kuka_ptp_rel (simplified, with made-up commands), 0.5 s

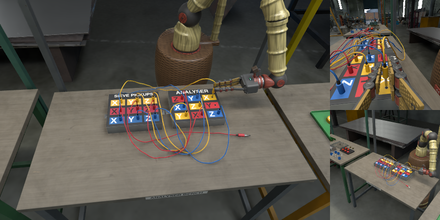R joints -41 32 36 87 -45 97 -17, 430 90 117, -7 -98 -18, -100 7 0, 13. Torso joints 182. Base. Camera 1162 -269 809, -66 10 -75, 11 99 3

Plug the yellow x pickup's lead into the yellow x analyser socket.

PTP_REL {A1 -0.11, A2 2.16, A3 0.63, A4 -1.18, A5 -0.01, A6 -1.55, A7 0.85}
GRIP(0.0)
